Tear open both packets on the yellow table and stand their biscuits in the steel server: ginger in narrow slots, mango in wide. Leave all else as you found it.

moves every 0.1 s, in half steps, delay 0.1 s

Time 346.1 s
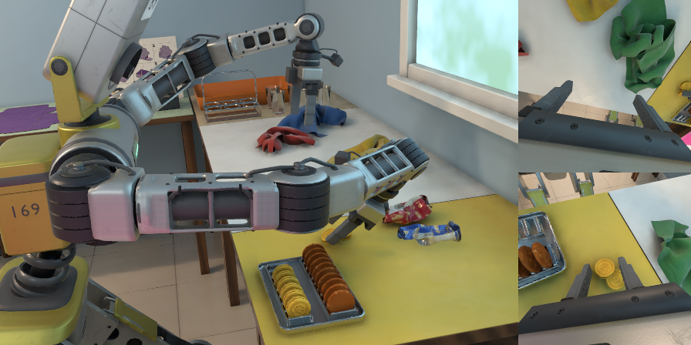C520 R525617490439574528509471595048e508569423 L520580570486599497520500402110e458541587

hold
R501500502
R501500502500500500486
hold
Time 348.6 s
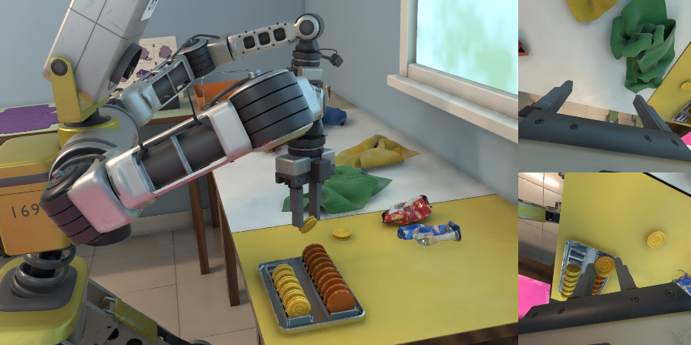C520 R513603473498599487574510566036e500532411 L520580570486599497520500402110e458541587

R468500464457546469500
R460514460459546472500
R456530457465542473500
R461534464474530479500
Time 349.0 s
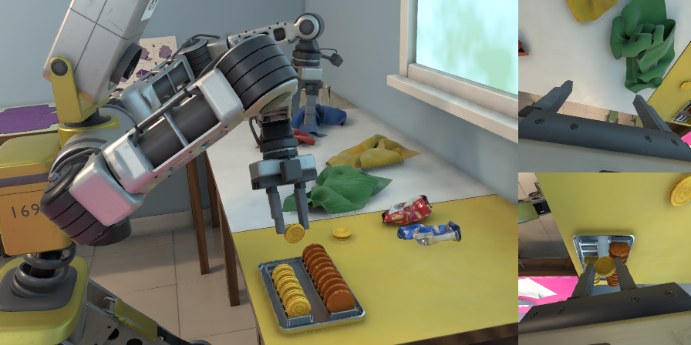C520 R506604465510589456594506534036e496524423 L520580570486599497520500402110e458541587

R471526476482520488500e496500537
R486516487491510494500
hold
hold
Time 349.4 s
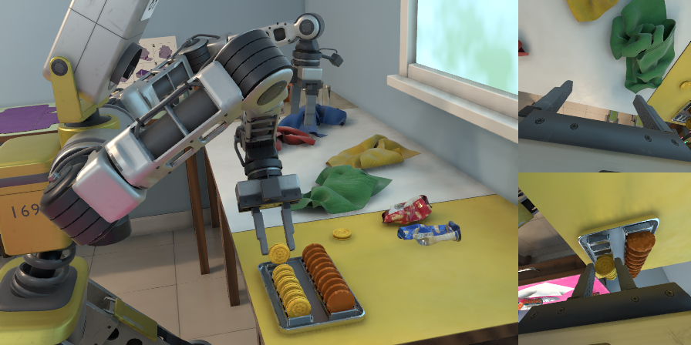C520 R500610459511581442598499518036e496524431 L520580570486599497520500402110e458541587

hold
hold
R499504498501500502500
R499510496
R502514496501500502500
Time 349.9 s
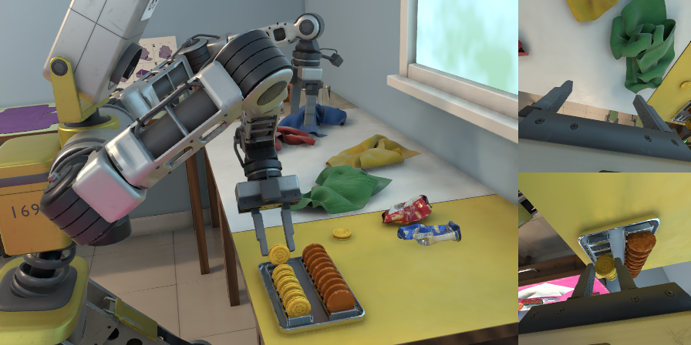C520 R500610459511581442598500518036e496524431 L520580570486599497520500402110e458541587

R502518499
R500520500
R500520500
R500516500
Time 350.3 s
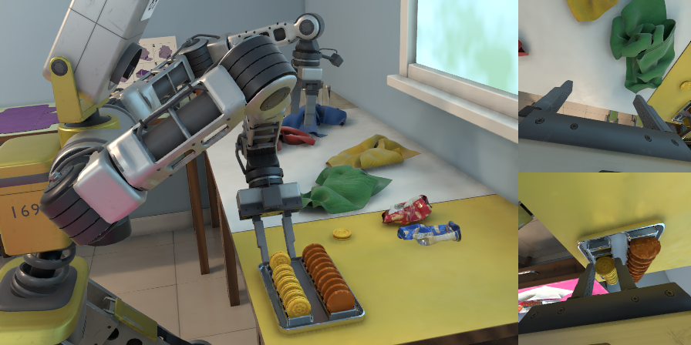C520 R500614458510581443598500518036e497526432 L520580570486599497520500402110e458541587

R500510500500500500512
hold
R500502500
hold
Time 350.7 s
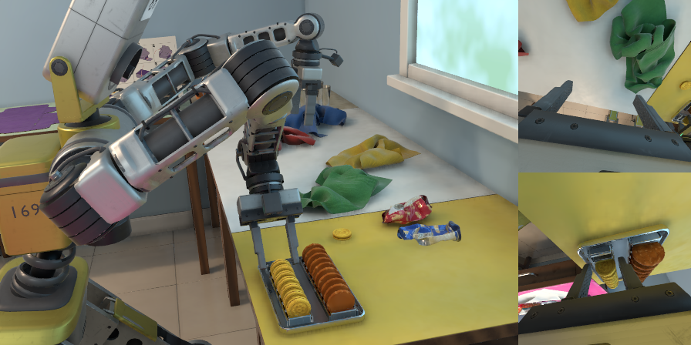C520 R500616458510581443598500518048e498528432 L520580570486599497520500402110e458541587

hold
hold
R499488503
R501474504504500502500
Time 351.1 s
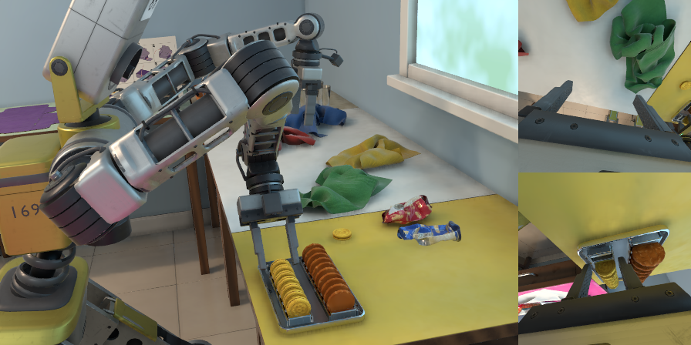C520 R500616458510581443598500518048e498528432 L520580570486599497520500402110e458541587

R509454513513498505500
R519442524525496507500
R531452537540496512500
R538472544553494517500
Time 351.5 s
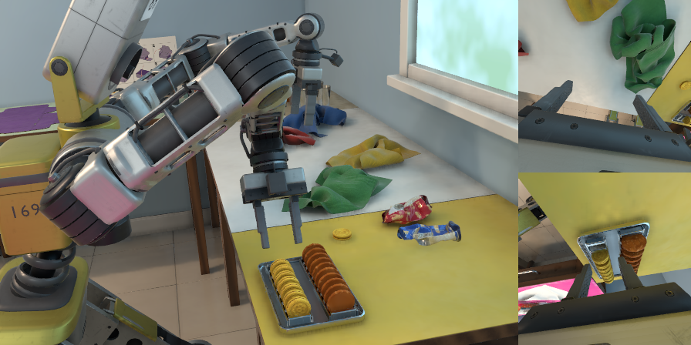C520 R502606462508589454598502520048e496524425 L520580570486599497520500402110e458541587

R543488548562492520500e509528411
R543498548564492519500
R541500549564492519500
R541500549564492519500
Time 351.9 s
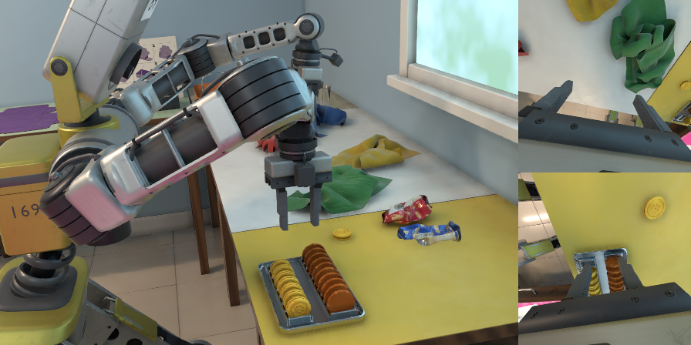C520 R511604472495600497596505527048e498529408 L520580570486599497520500402110e458541587

R541498549564492519500
R539496549562492520500
R540496548562492520500
R543500548561492518500
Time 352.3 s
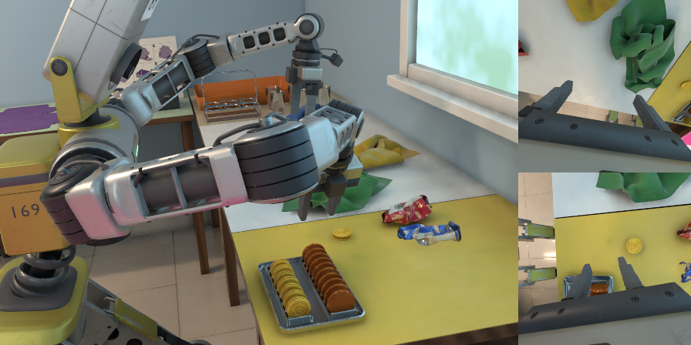C520 R520603483479589541593505536048e501545396 L520580570486599497520500402110e458541587

R547516548557492516500
R550534548551494514500
R541538538536496509500
R526528523521498505500
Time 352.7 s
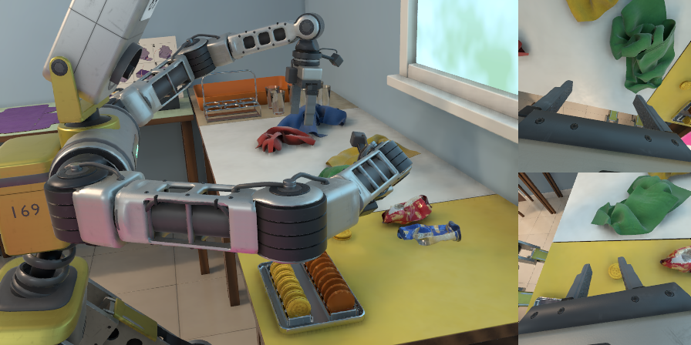C520 R530608493467563570591501541048e504565396 L520580570486599497520500402110e458541587

R511512512
R503504505503500501500
hold
hold
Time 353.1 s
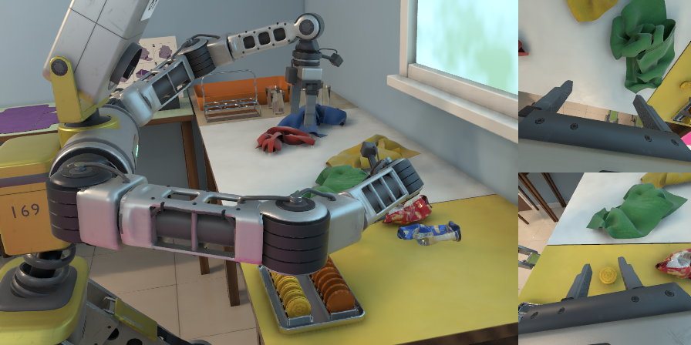C520 R532610495466558574591500542048e505571400 L520580570486599497520500402110e458541587

hold
R499514498e499500498
R497528499e502502503
R497538499e499512503
R498540501e498522504
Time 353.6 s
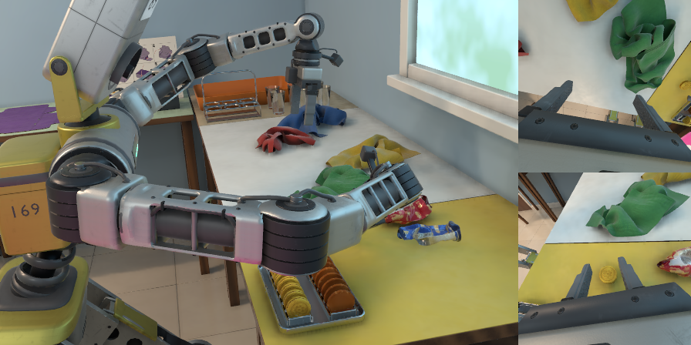C520 R532613495466558574591500542048e505571400 L520580570486599497520500402110e458541587

R500534500
R500526500
hold
hold
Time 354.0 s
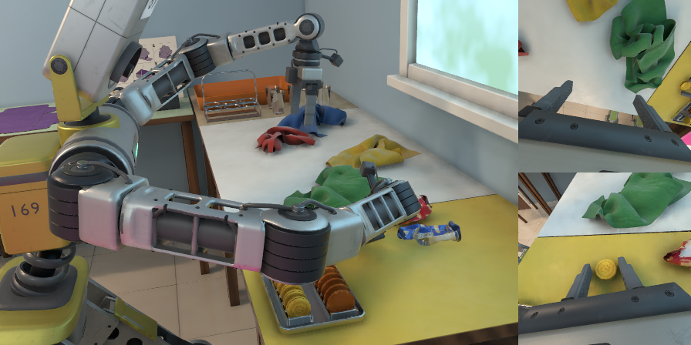C520 R532620495466558574591500542048e504575401 L520580570486599497520500402110e458541587

R500502500497500499486
hold
hold
hold
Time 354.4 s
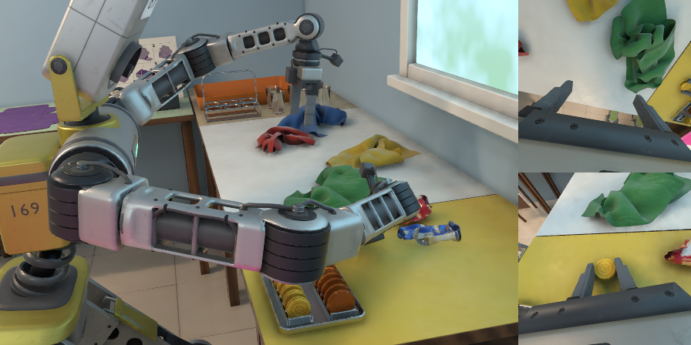C520 R532620495466559573591500542036e504575401 L520580570486599497520500402110e458541587

R500502500500500500497
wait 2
R500490500
R499474498
R494450495492502496500
R485436486481504494500
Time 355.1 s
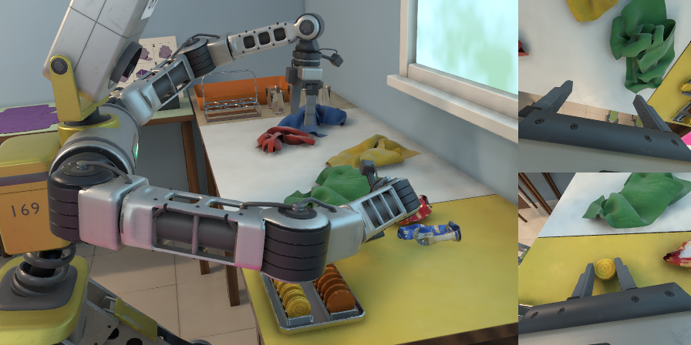C520 R532618495466559573591500542036e505574400 L520580570486599497520500402110e458541587

R472436473463504489500
R461448464445506484500
R456466460436508481500e488384511
R456484457436508481500e485392527
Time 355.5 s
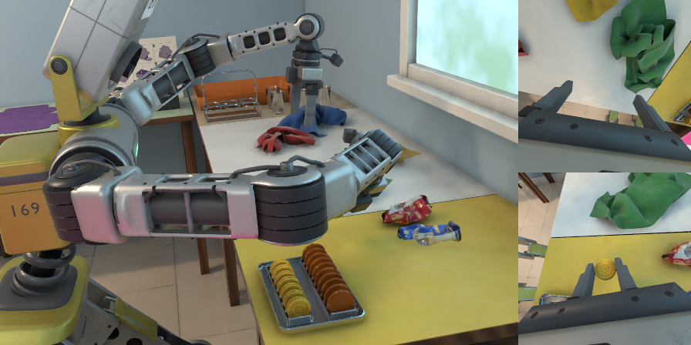C520 R526605490474578557592503539036e504556397 L520580570486599497520500402110e458541587

R459496455436508481500
R459500455435508479500
R459502455435510479500
R459500455435510479500
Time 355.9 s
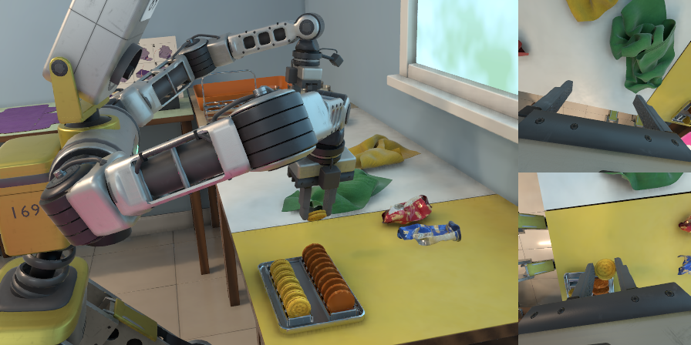C520 R517604480490598515595505531036e500536405 L520580570486599497520500402110e458541587

R458498456435508479500
R456500457436508481500
R450516456441508485500e482474590
R448530456449508486500
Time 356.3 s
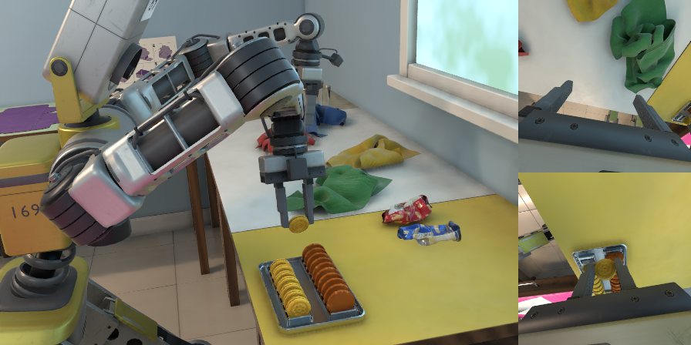C520 R508604471505595468597502522036e497525422 L520580570486599497520500402110e458541587

R459532465463504489500
R472526478479502495500
R485516489492500498500
hold
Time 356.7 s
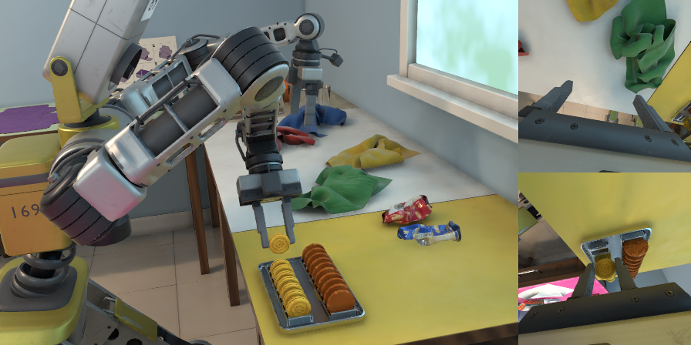C520 R500610463511582443598500518036e495524435 L520580570486599497520500402110e458541587

hold
hold
hold
R500504500
R500508500500502500500
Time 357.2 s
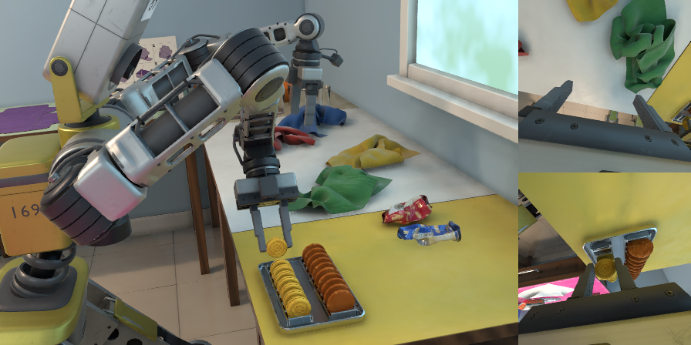C520 R499610463511581442598500519036e495524436 L520580570486599497520500402110e458541587

R500512500
R500516500
R501520497
R502522499
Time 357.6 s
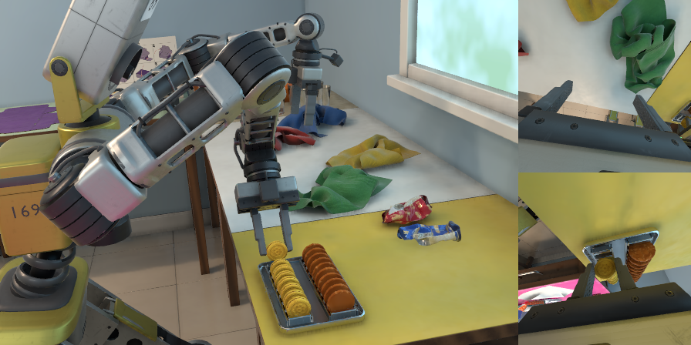C520 R499613463510581442598500518036e495526436 L520580570486599497520500402110e458541587

R500518500
R498510501500500500512
hold
hold
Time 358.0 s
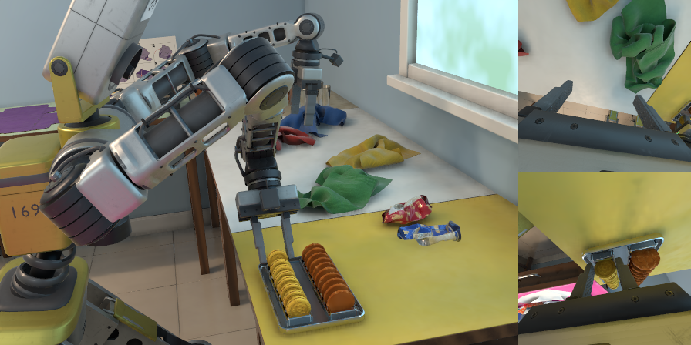C520 R499616463510581442598500518048e496528438 L520580570486599497520500402110e458541587

hold
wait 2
R501488502
R501472502
R503444501504502499500
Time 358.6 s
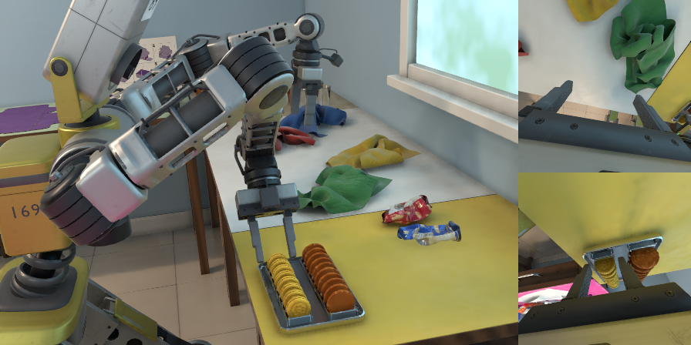C520 R499615463510581442598500518048e496527437 L520580570486599497520500402110e458541587

R507424495510506500500
R520428484526514499500e481456413
R536450471543522495540
R549466461554528494540
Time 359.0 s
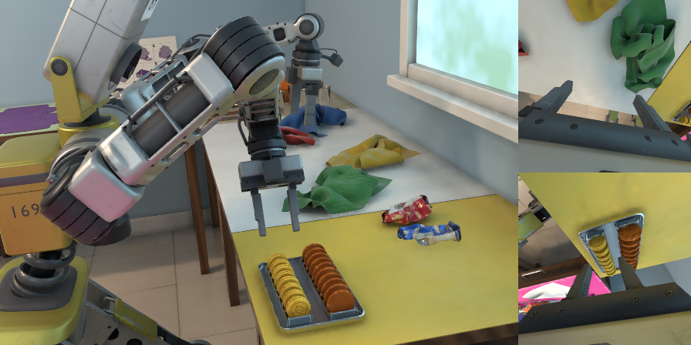C520 R502601461507588453599497510049e493519426 L520580570486599497520500402110e458541587

R555474457560530495540
R558476457561532494522
R558474457563532493500
R556472459561530494500
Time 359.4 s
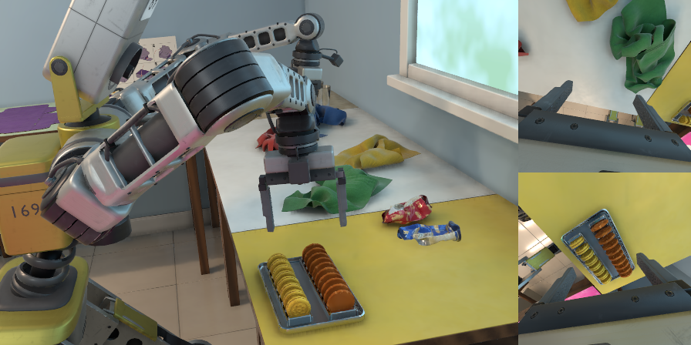C520 R514595452505600495599494485110e488522393 L520580570486599497520500402110e458541587

R556474461557530495500e447558391
R541480472543522495500
R525486483527514496500
R512494492512506499500
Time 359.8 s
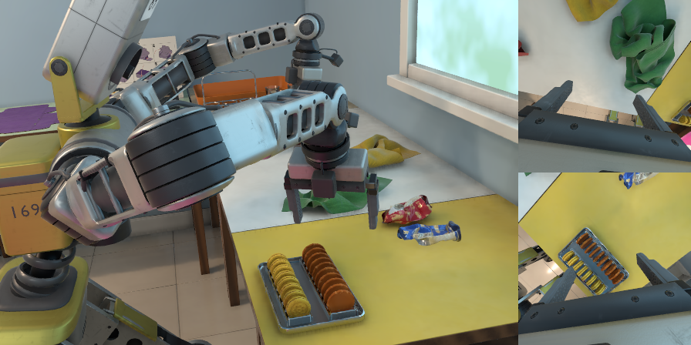C520 R524590445511595530594499466110e478533370 L520580570486599497520500402110e458541587

hold
R500500500500500500500
hold
hold
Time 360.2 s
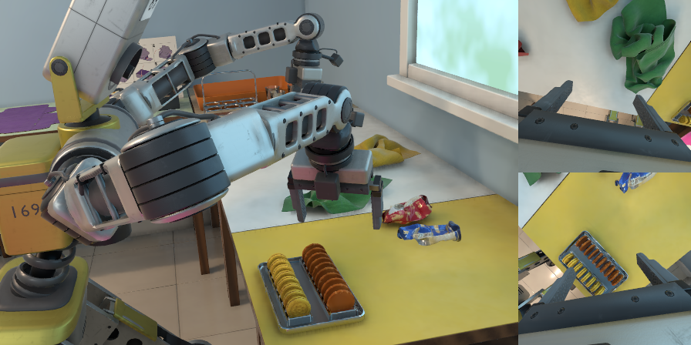C520 R525589445512594532594501465110e477536368 L520580570486599497520500402110e458541587

hold
hold
hold
hold
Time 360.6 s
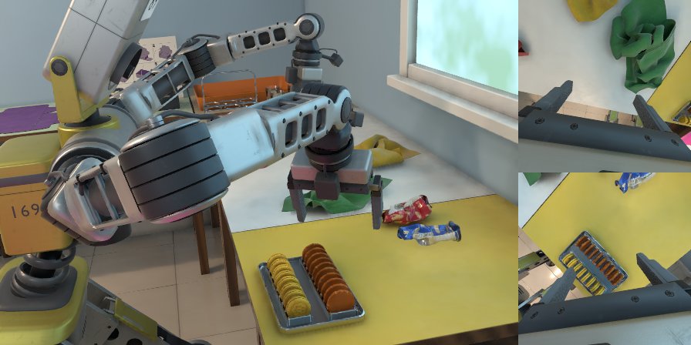C520 R525589445512594532594501465110e477536368 L520580570486599497520500402110e458541587

hold
hold
hold
hold
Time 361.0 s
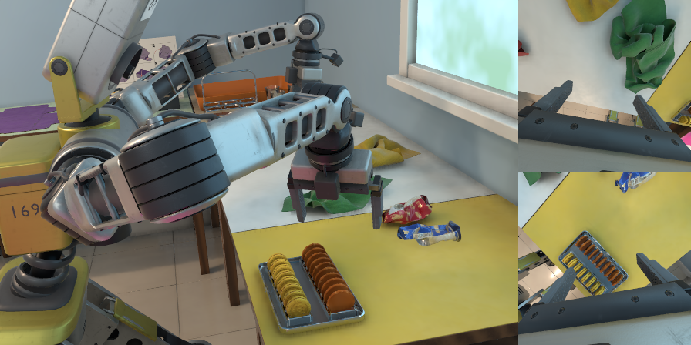C520 R525589445512594532594501465110e477535368 L520580570486599497520500402110e458541587

done
